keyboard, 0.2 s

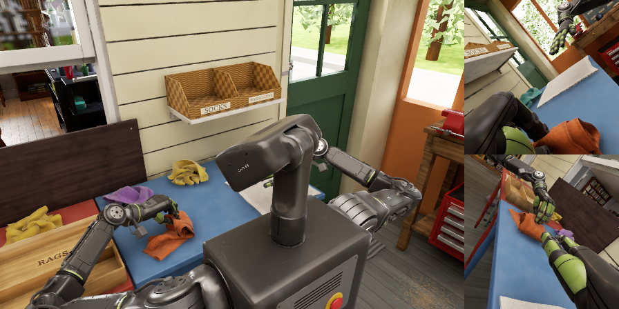R 133 645 934, -31 95 -7, -94 -32 -15, 30, tips 55 104 74, 27 143 96, 4 153 102, -18 145 98, -40 123 86. L -204 671 832, 37 84 39, -60 54 -60, 3, tips 13 -35 125, 21 -53 126, 5 -53 128, -12 -48 122, -27 -49 109. Base. Camera 1536, -1 46 89, 100 2 0

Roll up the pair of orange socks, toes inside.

L> a6 f8 s9 i2 q3 l1 x3
